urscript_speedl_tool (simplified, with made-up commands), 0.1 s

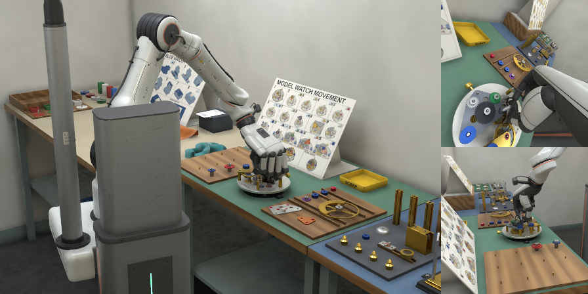R 158 819 1970, 0 100 0, 77 0 -64, 0, tips 25 52 154, 26 78 157, 9 62 102, -14 57 90, -30 56 81. Base. Camera 872, 0 34 94, 100 0 0

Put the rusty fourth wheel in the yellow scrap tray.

speedl(in_tool([0.000, -0.001, -0.038, 0.00, 0.00, 0.00]), a=5)
rq_move(254)
set_thumb([0.000, 0.000, 0.000])
set_index([0.000, 0.000, 0.000])
set_middle([0.000, -0.001, -0.013])
set_ring([-0.004, 0.009, -0.017])
set_little([0.004, 0.005, -0.012])
set_base([0.000, 0.000, 0.00])
